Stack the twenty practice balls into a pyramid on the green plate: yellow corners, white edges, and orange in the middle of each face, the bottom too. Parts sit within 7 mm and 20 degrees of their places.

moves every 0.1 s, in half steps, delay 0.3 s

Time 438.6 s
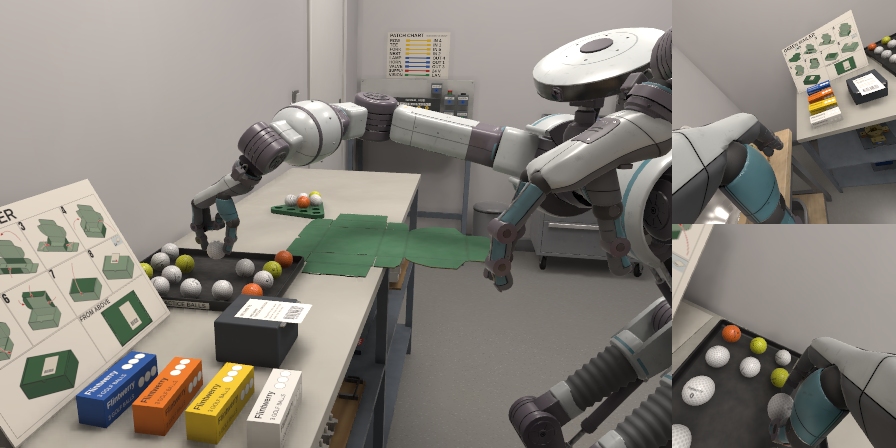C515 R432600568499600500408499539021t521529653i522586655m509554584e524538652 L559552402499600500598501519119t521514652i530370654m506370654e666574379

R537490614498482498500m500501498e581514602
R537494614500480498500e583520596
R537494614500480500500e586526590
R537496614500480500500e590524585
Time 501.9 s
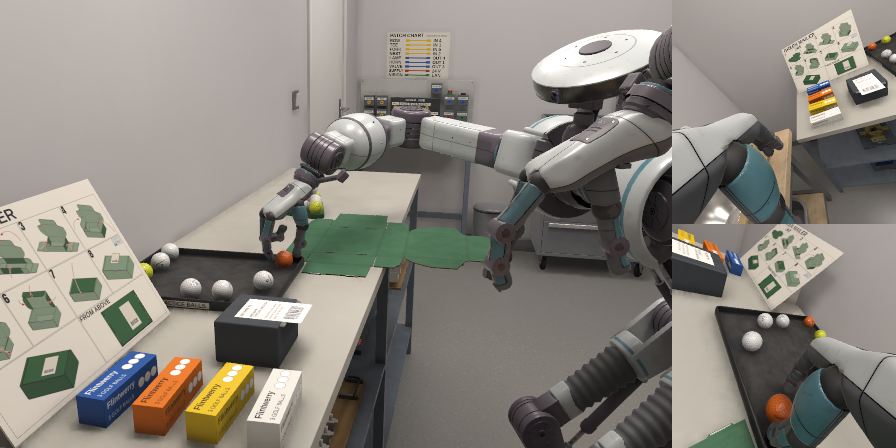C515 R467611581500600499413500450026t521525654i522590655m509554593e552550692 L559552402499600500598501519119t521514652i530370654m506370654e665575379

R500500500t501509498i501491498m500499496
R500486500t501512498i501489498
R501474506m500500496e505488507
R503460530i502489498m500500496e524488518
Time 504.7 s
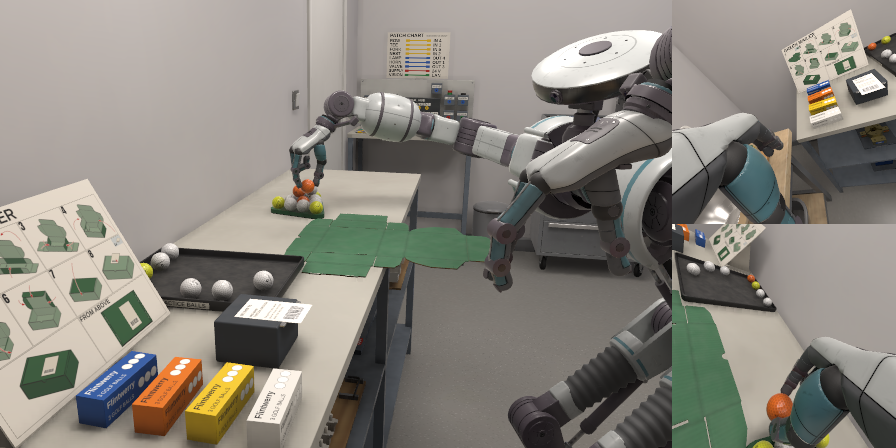C515 R476591692499600500413499451021t521529653i523585655m509555579e607561719 L559553402499600500598501519119t521514652i530370654m506370654e665575379

R505502559
R503502530
hold
hold
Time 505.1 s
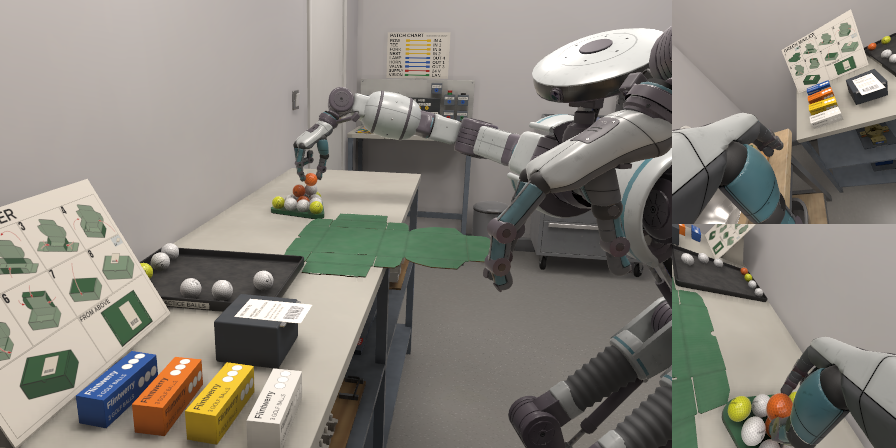C515 R478591713499600499413499451021t521529653i523585655m509555579e608561719 L559552402499600500598501519119t521514652i530370654m506370654e665575379

Rt502511498m500501499
hold
R500514500
R500538500500502498500
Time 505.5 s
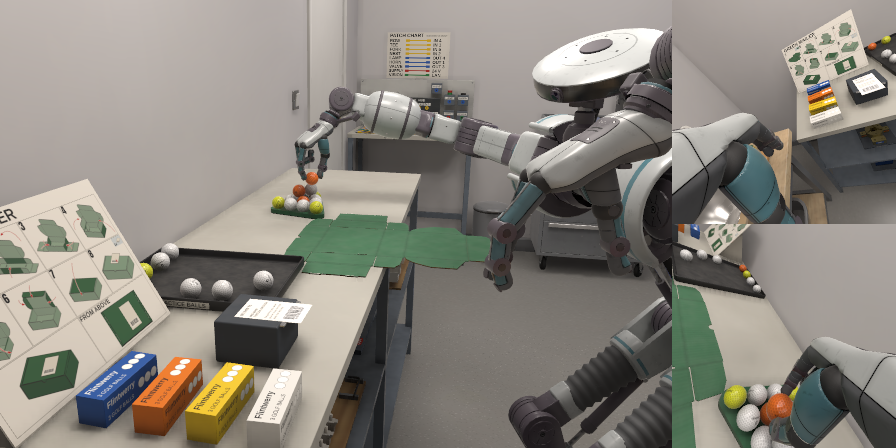C515 R478591717499600500413499451021t521529653i523585655m509555579e607561719 L559552402499600500598501519119t521514652i530370654m506370654e665575379

R500552500t501506499i500494499
R498548502t499500500i500499500
R498534504t500499500i500501500
R500522504
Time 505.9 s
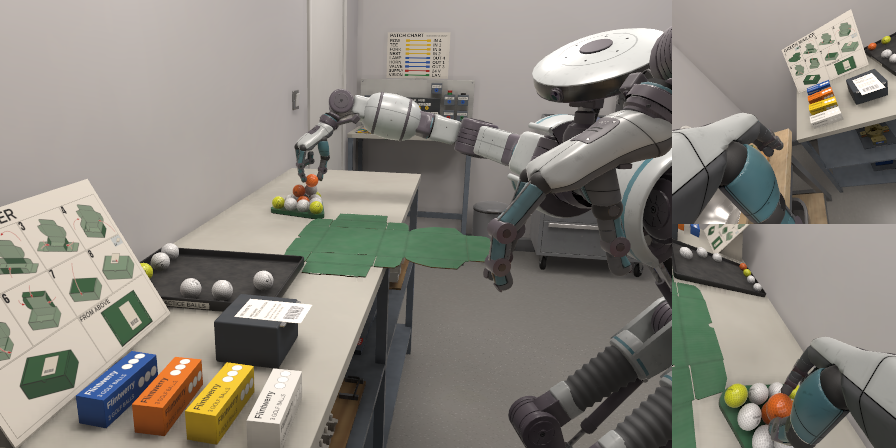C515 R478594717500600500412500452021t522529653i523585655m509556579e608562719 L560552402499600500598501519119t521514652i530370654m506370654e665575379

R500512502t500499500i500501500
Ri500502500m500500501
R500502500t500495500i499506500m500499502
Rt500494500i499507500m500499507
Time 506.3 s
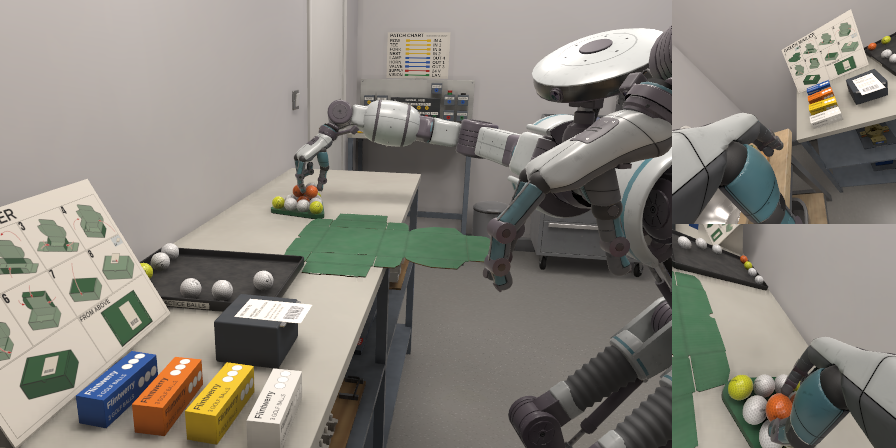C515 R478602718500600500412500452023t522528654i523586655m509556579e609562719 L559552402499600500598501519119t521514652i530370654m506370654e665575379

R500492500t500496500i499504500m500500507
R500478500t500499500m500500507
R492466483m500500507
R480458456m500499506
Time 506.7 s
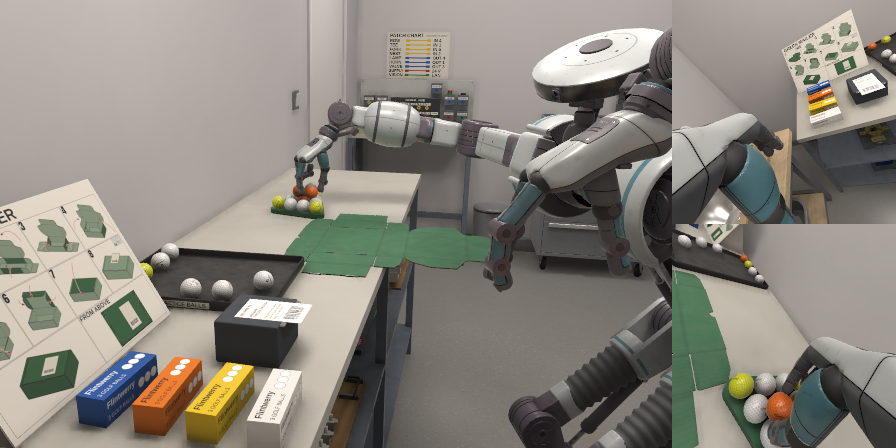C515 R478602718500600500412500452030t522524654i522592655m509555581e609562719 L559552402499600500598501519119t521514652i530370654m506370654e665575379

R465462428502500500500
R455470407504500502500
R449480397504500502500m500500501
R450486393504498502500
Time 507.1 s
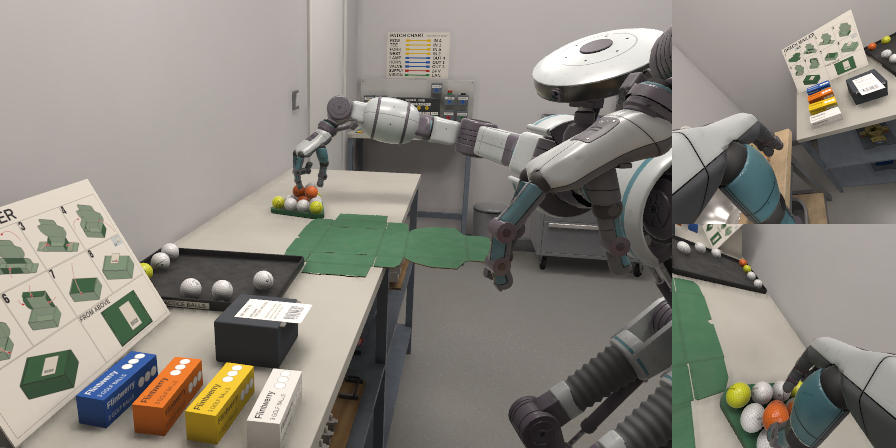C515 R476597714500600500412500452031t522522654i522593655m509555591e607561719 L560552402499600500598501519119t521514652i530370654m506370654e665575379

R450490395
R450494395504500502500e445480483
R450496395e444476481 Le502500500
R450496393504500502500
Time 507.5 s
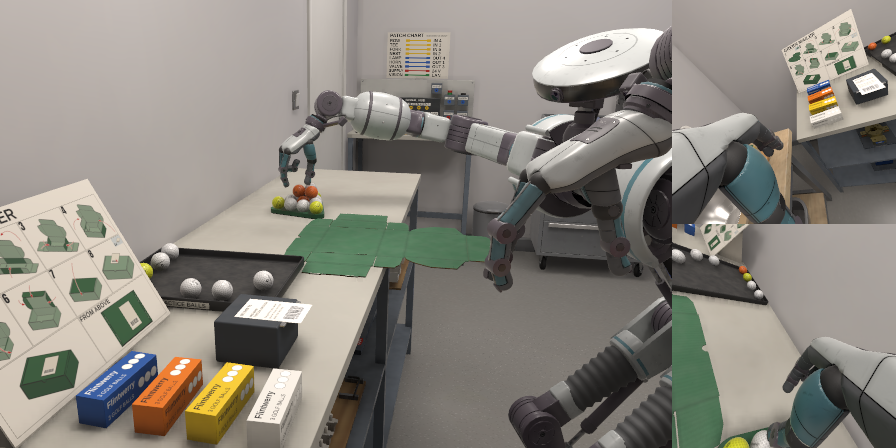C515 R466592695499600503412501452031t522523654i522593655m509554593e598558717 L559552402499600500598501519119t521514652i530370654m506370654e665575379

R450498395504500504500
R448500393
R450502395502500502500e435478466
R450500395504500502500e431472461
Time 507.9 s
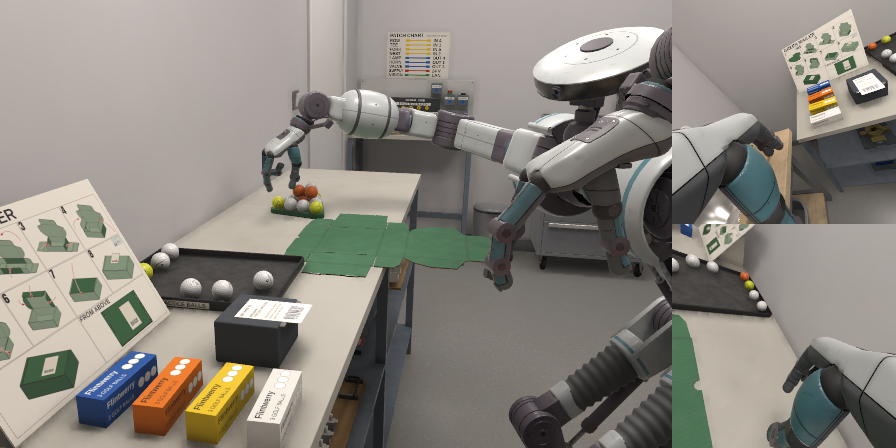C515 R456591674498600505412501452031t522523654i522593655m509554593e586554712 L559553402499600500598501519119t521514652i530370654m506370654e665575379

R450500395504500504500
R450502393504500504500
R450504395504500502500
R448506395504498502500e429476445
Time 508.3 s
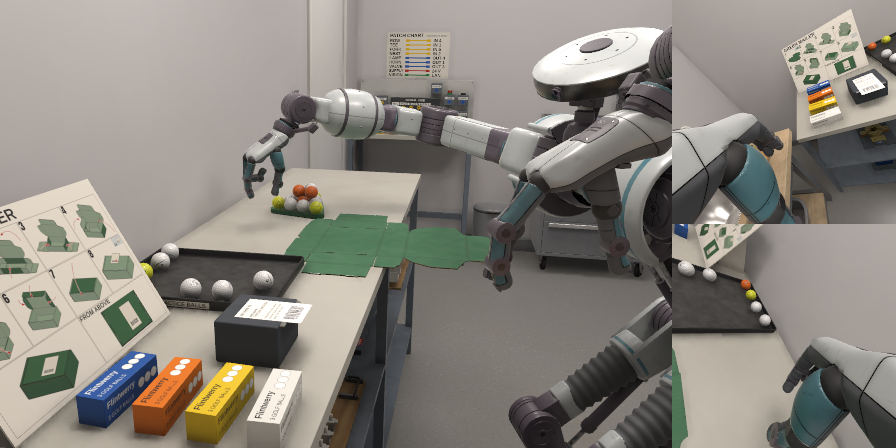C515 R445591653497600508412501452031t522523654i522593655m509554593e572550706 L559552402499600500598501519119t521514652i530370654m506370654e665575379

R448506395504498504500
R450504395504500504500
R450506393
R450508395504500502500e431488427
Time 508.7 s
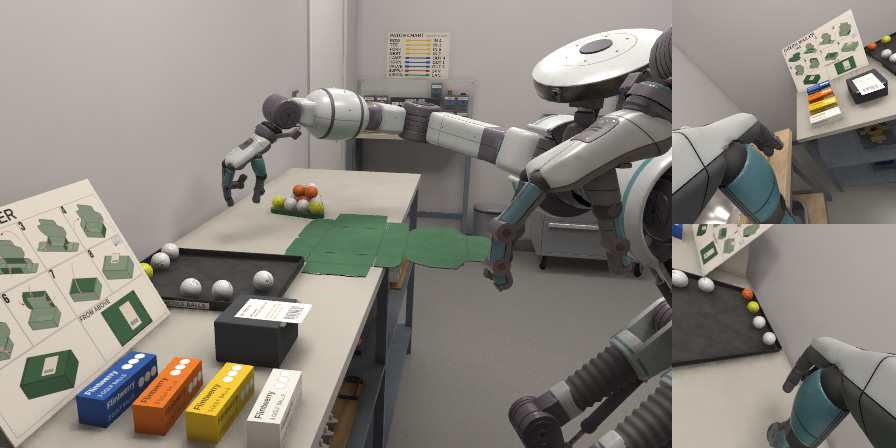C515 R435591631496599510412501452031t522523654i522593655m509554593e557546695 L559552402499600500598501519119t521514652i530370654m506370654e665575379

R450510395504500504500e433484423
R450508395504500504500e437482420
R450508395504500504500
R450510395504500504500
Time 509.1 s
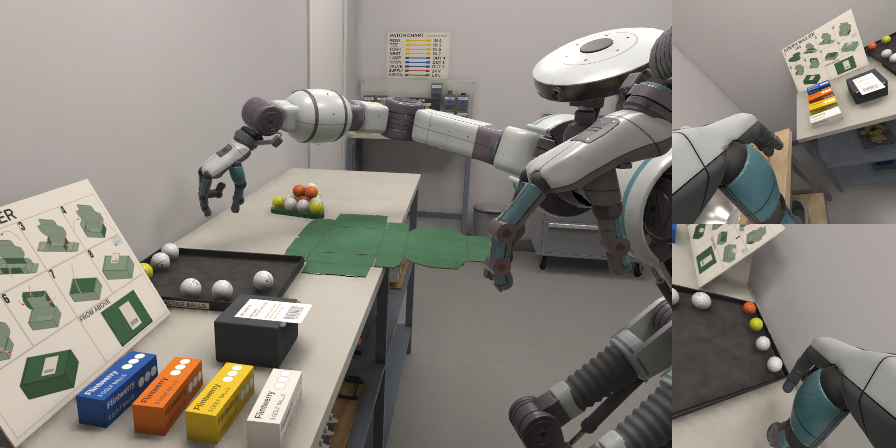C515 R424593610494599513412501452031t522523654i522593655m509554593e543543682 L559552402499600500598501519119t521514652i530370654m506370654e665575379

R448512395504500504500
R447512397504500504500e445496400
R448512395504500504500e448496395
R450512395504500504500e452504391
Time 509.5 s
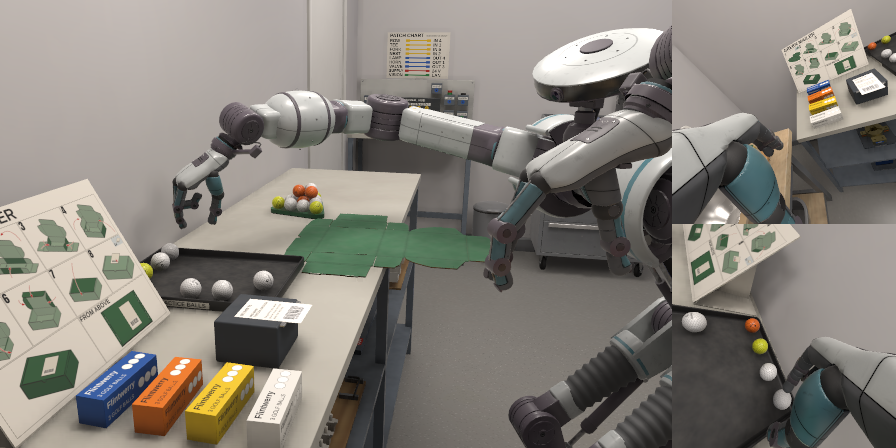C515 R414594589493599515412501452031t522523654i522593655m509554593e530541664 L560552402499600500598501519119t521514652i530370654m506370654e665575379

R450516395504500504500e456510387
R449518397504500504500e461510382
R449520399504500504500e467514378
R453522405504500504500e473520379
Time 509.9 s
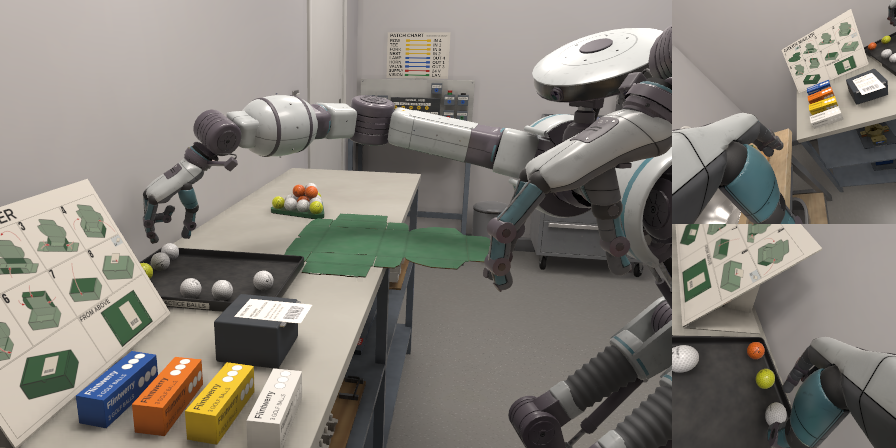C515 R403597568491598518412501452031t522523654i522593655m509554593e519541643 L559552402499600500598501519119t521514652i530370654m506370654e665575379

R459526420504500504500e482526394
R469528441504500504500e488524416
R481524466e495514449
R491512487e498504480
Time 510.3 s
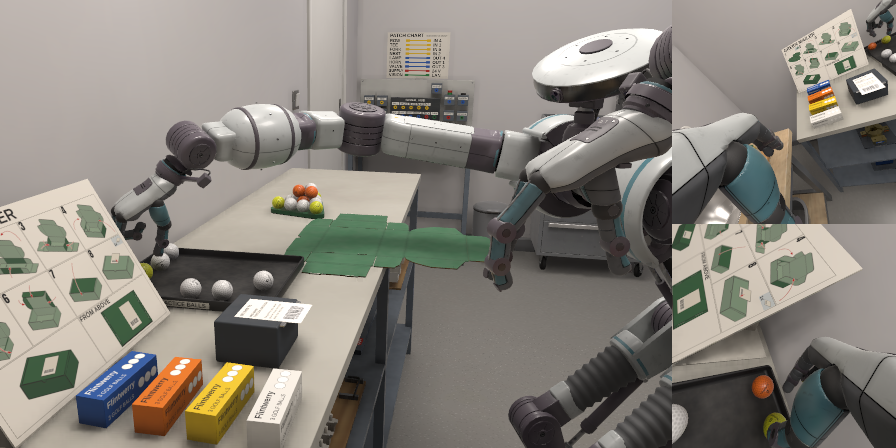C515 R393601547490598520412501452031t522523654i522593655m509554593e512544618 L559552402499600500598501519119t521514652i530370654m506370654e665575379

Re498502498
hold
hold
R498494504490500495500
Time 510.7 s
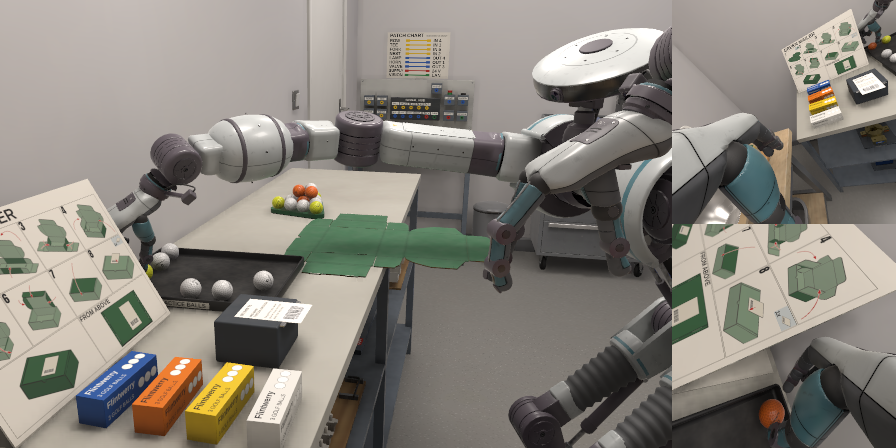C515 R389605539489597522412501452031t522523654i522593655m509554593e511547606 L559553401499600500598501519119t521514652i530370654m506370654e665575379

R495490510479500488500
R493494515469500485500
R495508516467498483500
R495530510479498488500
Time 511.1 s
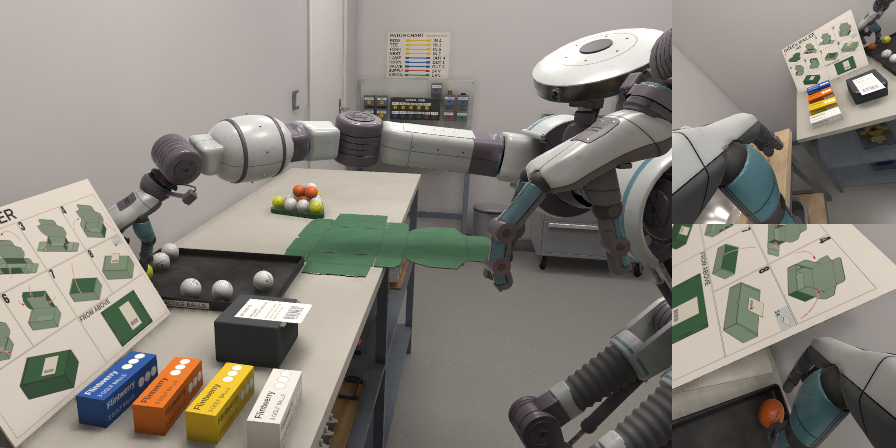C515 R389605539490597520412500452031t522523654i522593655m509554593e511548606 L560553401499600500598501519119t521514652i530370654m506370654e665575379

R498544502t499502500i500496500
R500542496t500506500i501492500
R500526500t500509500
R500512502t500511500i501492500
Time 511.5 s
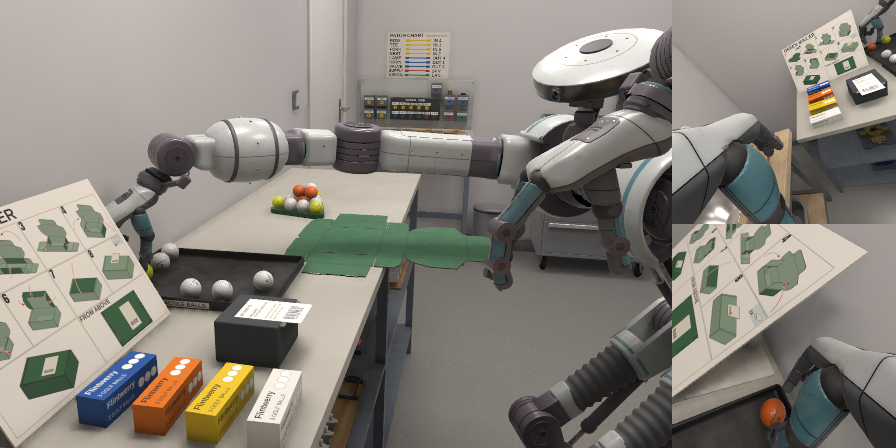C515 R388606541500600501413500451031t522523654i522593655m509554593e510554608 L559552402499600500598501519119t521514652i530370654m506370654e665575379

Rt500500499i500497499
Rt500502499i501492498m500500499
R500502500t501506498i502488497m500500496
R500488500t501511498i502488498
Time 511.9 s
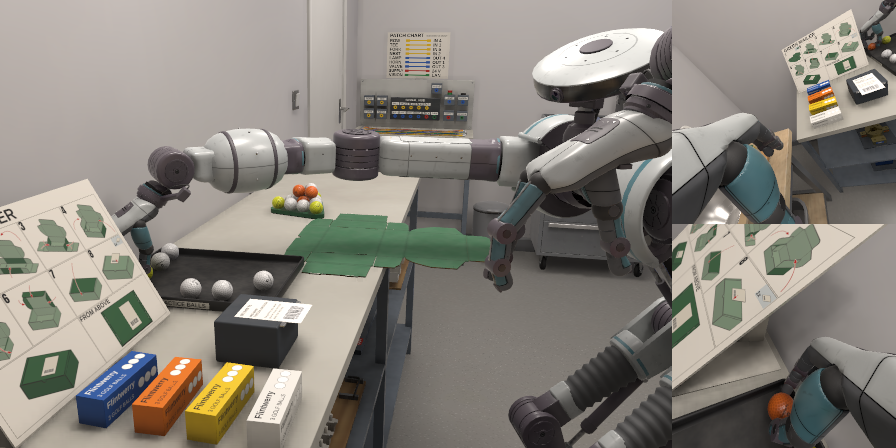C515 R388612541500600501413500451022t522529654i522588656m509554593e510557608 L560552402499600500598501519119t521514652i530370654m506370654e665575379

R502472504500502500500i501489498m500500496e501480506
R510448521500504500500t501512498m500500496e505466533
R522434542500506500500m500500496e510454565
R533434571498512500500m500500496e520454604
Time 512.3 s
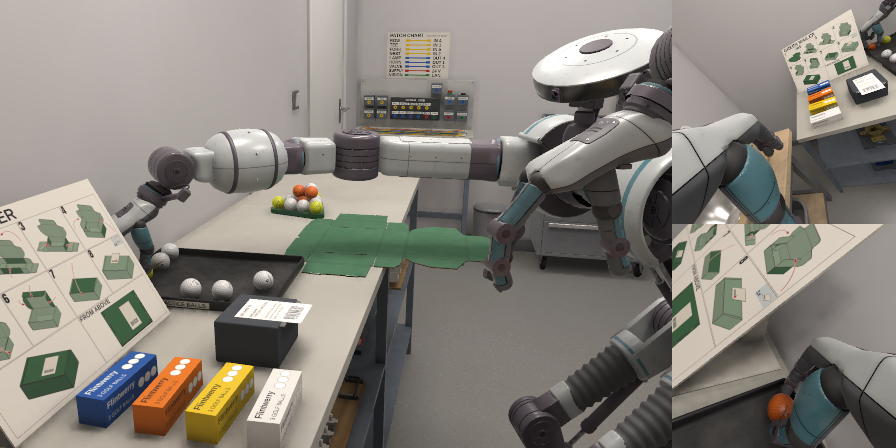C515 R388612541500600501413500451022t521527653i523585655m509554590e510557609 L559553401499600500598501519119t521514652i530370654m506370654e665575379

R542448592498514500500e525456619
R546464605500516500500m500500496e532470626
R548470605500516498500e539472618
R550476605500516498500m500500496e544476613
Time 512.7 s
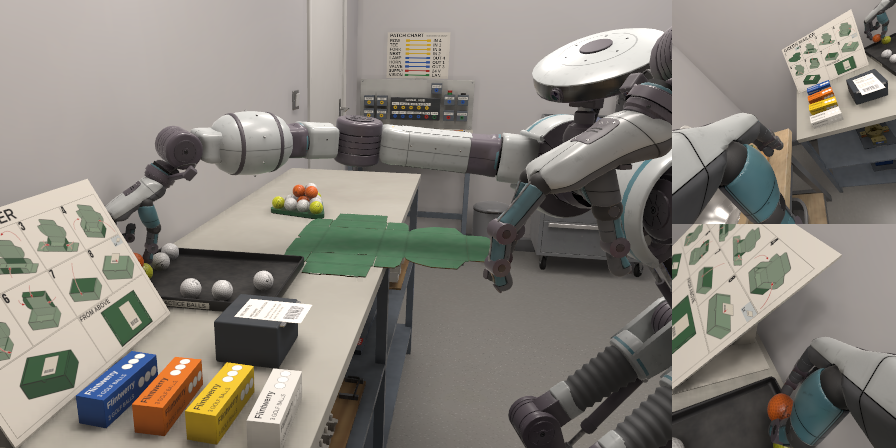C515 R392601548499600501410500456022t521527653i523585655m509554585e512549620 L559553401499600500598501519119t521514652i530370654m506370654e665575379

R550478607498516498500e544480607
R550482609500518498500m500501498e549490601
R550486609500518498500e549492593
R548488609500516498500e554494589
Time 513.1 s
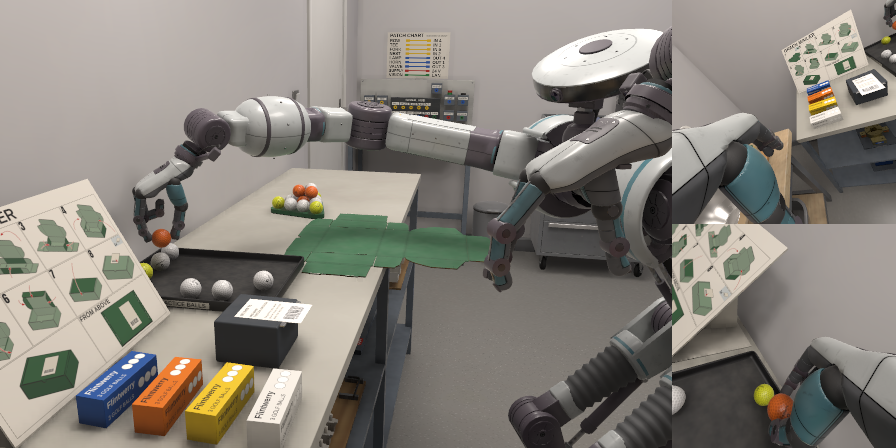C515 R402594569499600501406499466022t521527653i523585655m509554580e520543645 L559553402499600500598501519119t521514652i530370654m506370654e665575379

R548490609500516498500e554494583
R550492609500516498500e559498582
R550490609500516498500e561500578
R550494609500516498500e563504574
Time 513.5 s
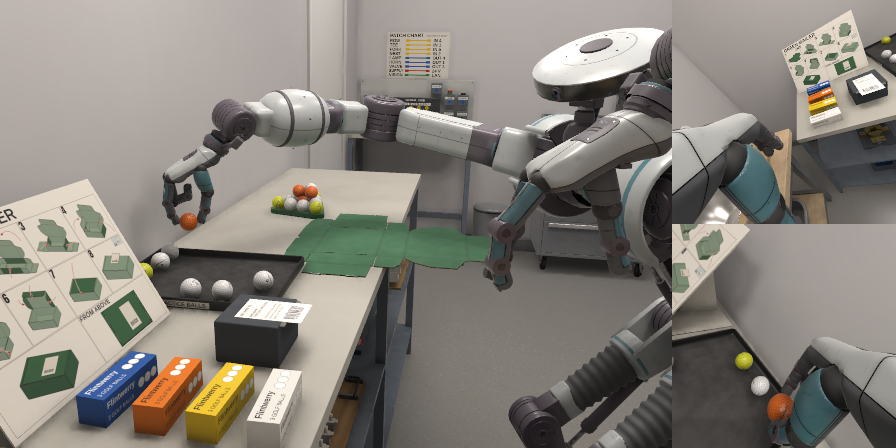C515 R412591590498600500403499478022t521527653i523585655m509555579e530541665 L559552402499600500598501519119t521514652i530370654m506370654e665575379

R550494609500518498500e564510570
R548494607500518498500e562510564
R548496609500516498500e566510563
R550498609500516498500
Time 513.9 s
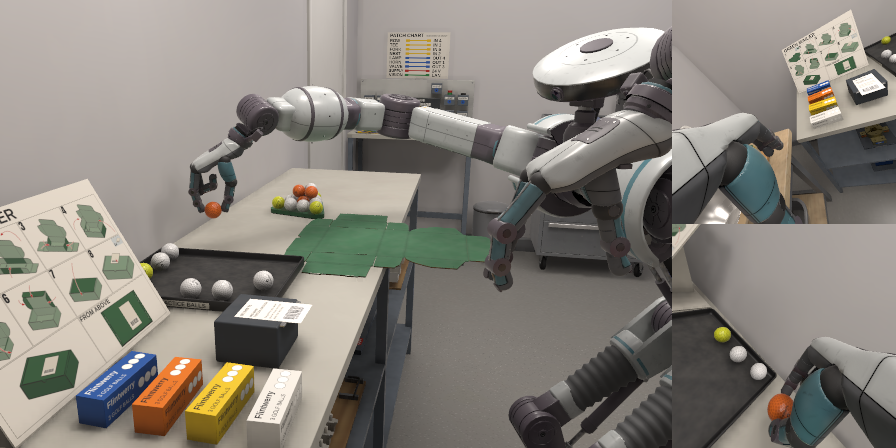C515 R422590612499600500401499489022t521527653i523585655m509555578e543541681 L560553402499600500598501519119t521514652i530370654m506370654e665575379

R550500609500516498500
R548498607500516498500
R548498607500516498500
R548500607500518500500e570518545
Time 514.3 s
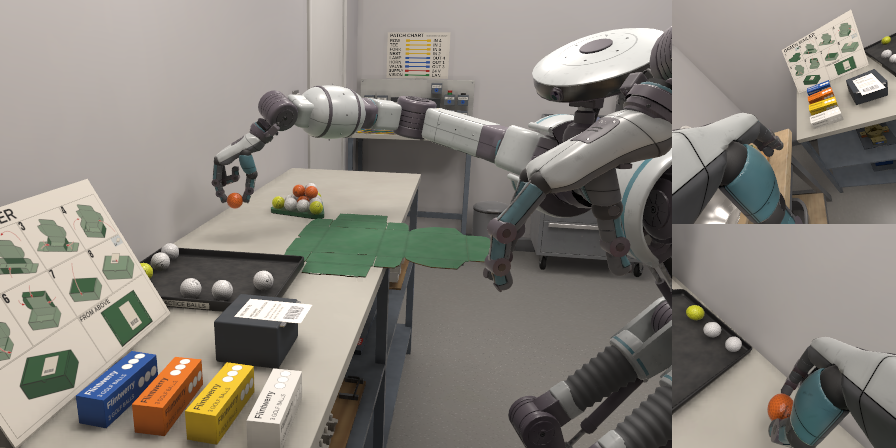C515 R432589634499600500400499501022t521527653i523585655m509555578e557544695 L559552402499600500598501519119t521514652i530370654m506370654e665575379

R550500609502518500500e568516541
R550500609502516498500e567518536
R550502607500516498500
R548504607500516498500
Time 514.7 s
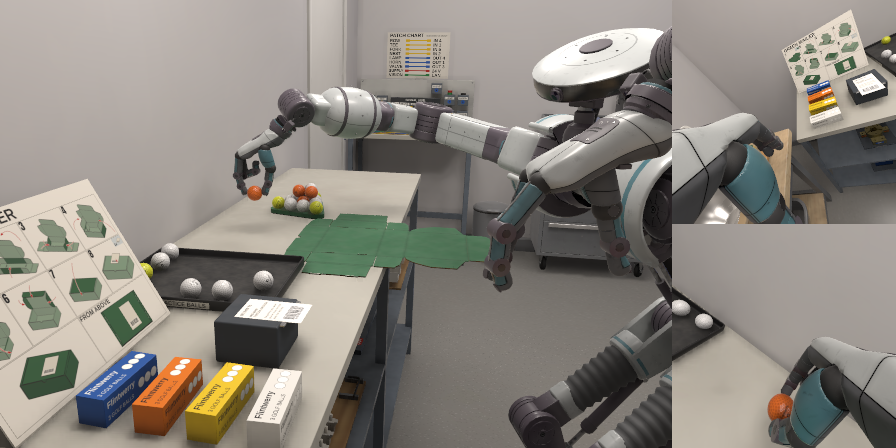C515 R442589656499600500401499512022t521527653i523585655m509555578e571548705 L559553402499600500598501519119t521514652i530370654m506370654e665575379

R548506607500518500500
R548504609500518500500
R548506607500516500500
R547504603502516498500
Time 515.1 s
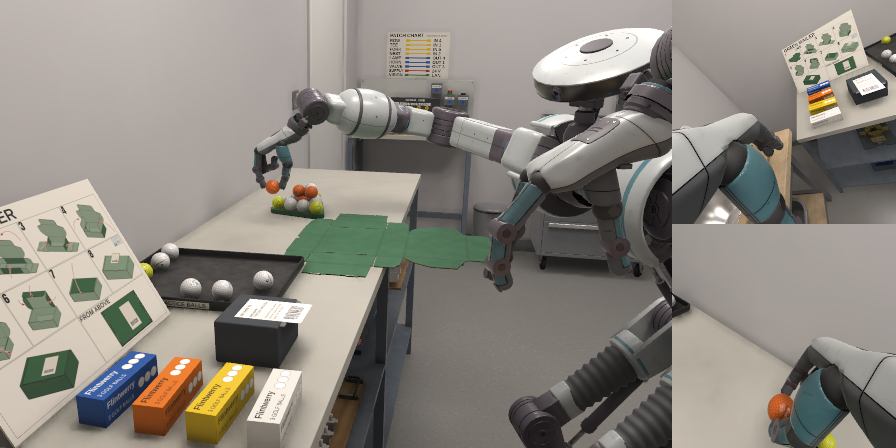C515 R452589678499600500403499524022t521527653i523585655m509555578e585553712 L559553402499600500598501519119t521514652i530370654m506370654e665575379

R543506594502516498500
R535508578500516500500
R527508557500514500500
R515506532
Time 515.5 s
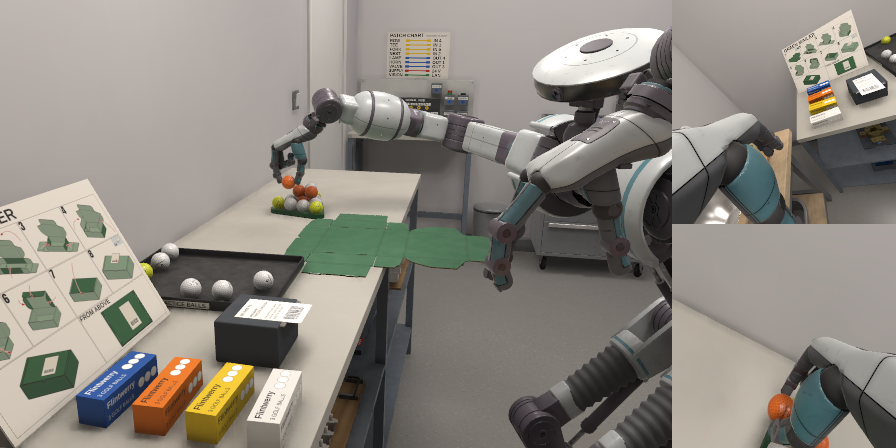C515 R462590699499600500406499535022t521527653i523585655m509555578e597558716 L560552402499600500598501519119t521514652i530370654m506370654e665575379

hold
hold
hold
hold
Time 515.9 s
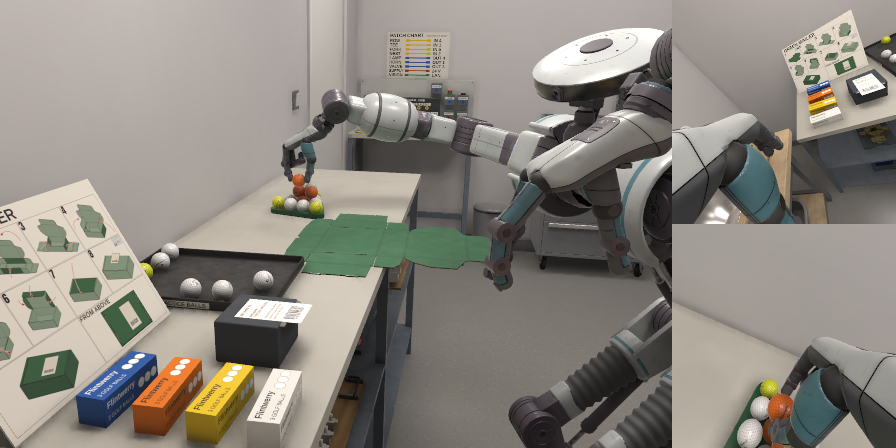C515 R468592711499600500410500543022t521527653i523585655m509555578e604560718 L560552402499600500598501519119t521514652i530370654m506370654e665575379

R498520496500502500500t502512498i501490498
R499540492t502509498i501492498
R499550494t500503500i500497500
R500542500t499500500i500501500
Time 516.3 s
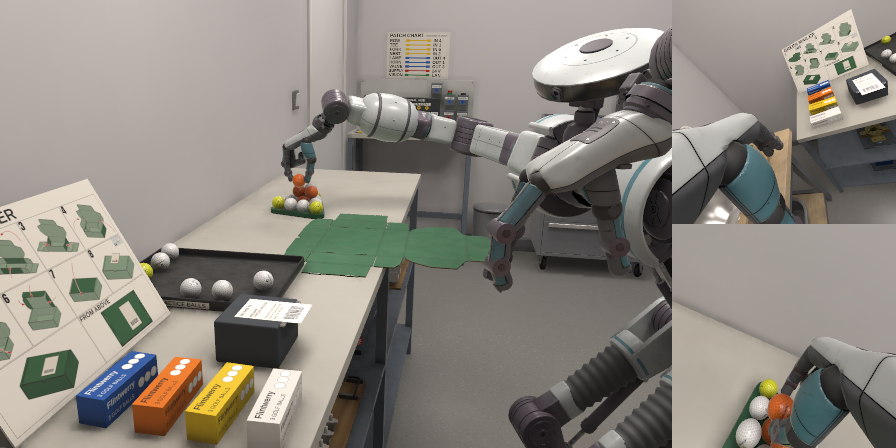C515 R468592711500600500410500543022t521527653i523585655m509555578e604560718 L559553402499600500598501519119t521514652i530370654m506370654e665575379

R502528504t499499500
R504516504t500499500
R502506502t500499500i500501500
Rt500497500i500503500m500500501
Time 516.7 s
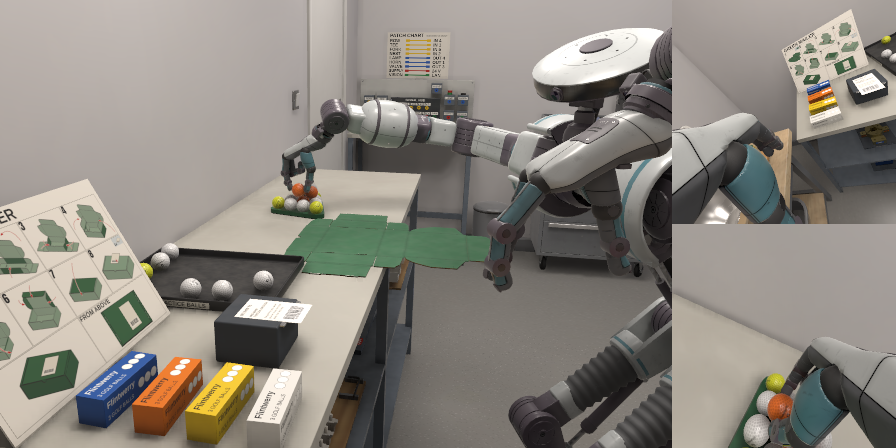C515 R468600711500600500410500544024t522527654i522586655m509555578e604561718 L559553402499600500598501519119t521514652i530370654m506370654e665575379

Rt500495500i499508500m500499505
R500498498t500497500i499506500m500500507
R498488498t500499500m500500507
R495478491m500500508
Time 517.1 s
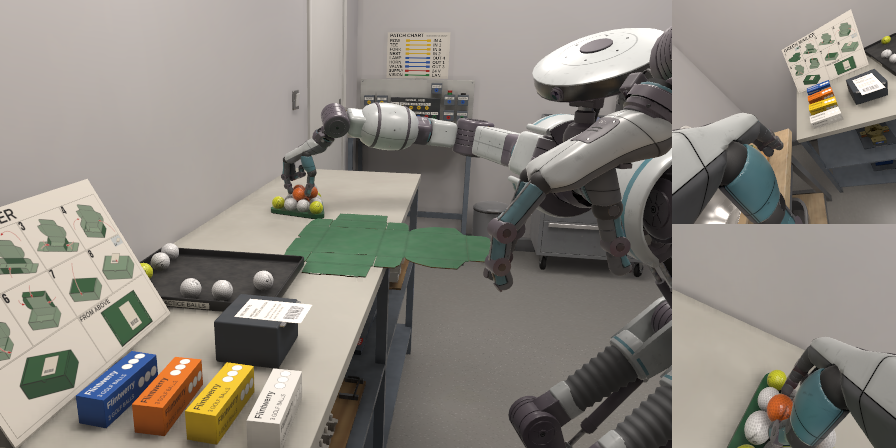C515 R468602711500600500410500544026t521525653i522588655m509555579e605561718 L560552402499600500598501519119t521514652i530370654m506370654e665575379

R481478464500502500500m500500506
R466488435500504498500m500500505
R452496409500506498500
R447496401500508500500e426474477 Le500500498
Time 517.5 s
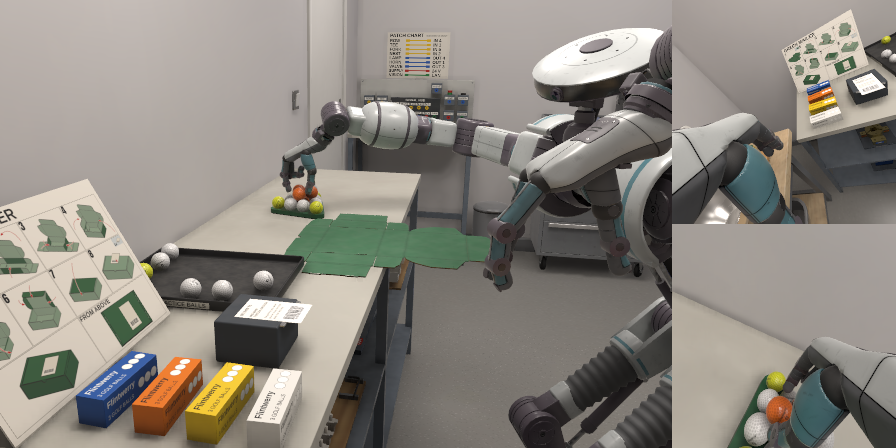C515 R468600711499600500410499544031t521522653i521593655m509555588e605561718 L559552402499600500598501519119t521514652i530370654m506370654e665575379

R447496397500510500500
R444492394500510500500
R442494388500510500500
R445500396500510500500
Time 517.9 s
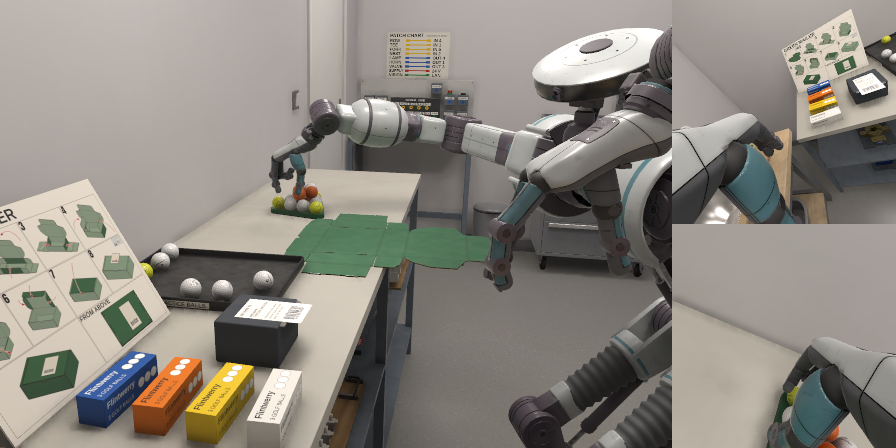C515 R460599695500600500412500547031t521523653i521593655m509555592e593558715 L559553401499600500598501519119t521514652i530370654m506370654e665575379

R445498396500510500500
R447498399500508500500e415468448
R447500397500508500500e417468444
R445498398502508500500e415472438
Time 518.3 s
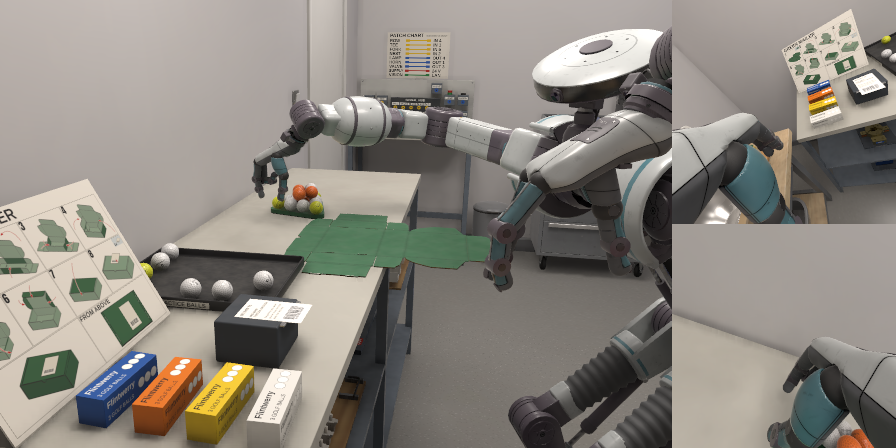C515 R448598674500600500416500554031t521523653i521593655m509555592e576551708 L559553401499600500598501519119t521514652i530370654m506370654e665575379

R445500396502510500500e414480432
R445500396500510502500e418478428
R447502397500510500500
R447500399500508500500
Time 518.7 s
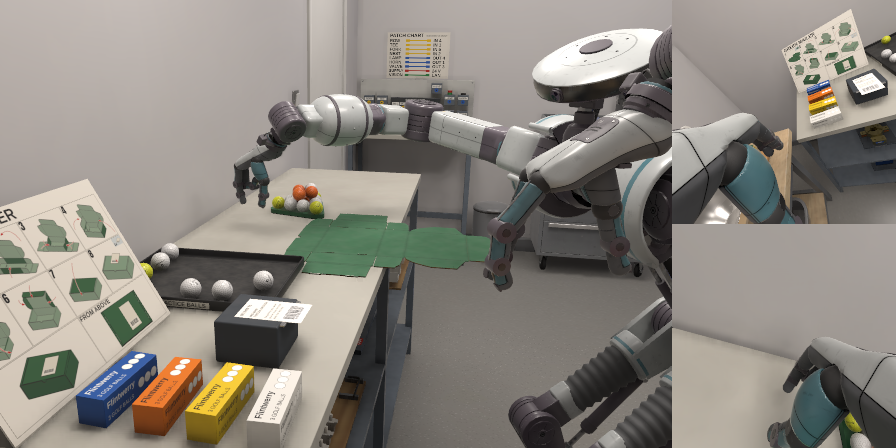C515 R438597654501600500419500559031t521523653i521593655m509555592e559545697 L560552402499600500598501519119t521514652i530370654m506370654e665575379

R445500396500508500500
R445504398500510502500e428488409
R445504396500510502500e431490403
R447502397502508502500e435492399
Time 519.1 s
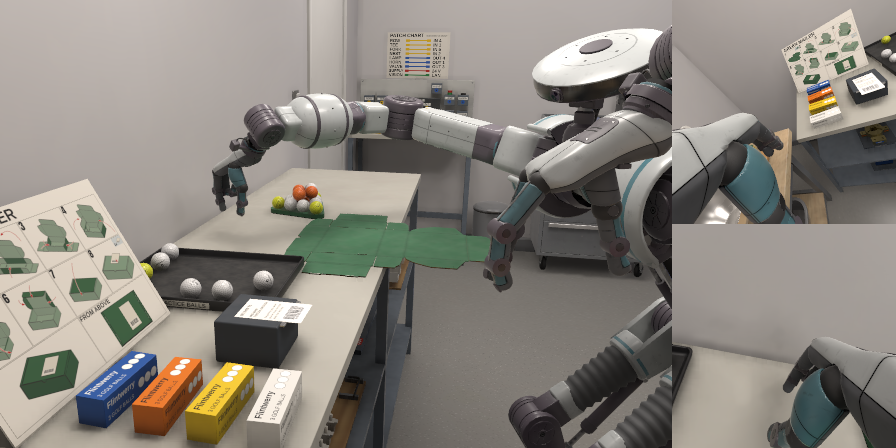C515 R426597633501600500423500564031t521523653i521593655m509555592e543542681 L559552402499600500598501519119t521514652i530370654m506370654e665575379

R447506399502508500500e440496394
R445504398500510502500
R445508398500510502500
R447510399500508502500
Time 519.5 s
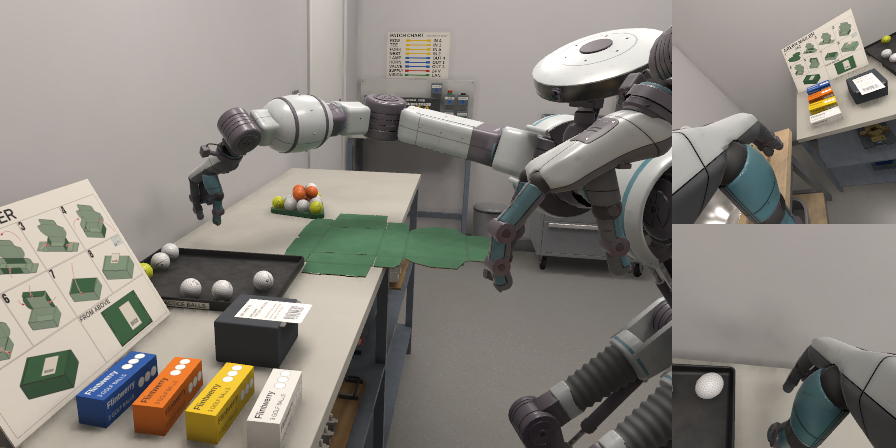C515 R415598612501600500428500569031t521523653i521593655m509555592e529540662 L559553402499600500598501519119t521514652i530370654m506370654e665575379

R449516403502508502500e459512378
R452518411502510502500e464514374
R462522430502508502500e476514397
R476526452500508502500e485518428
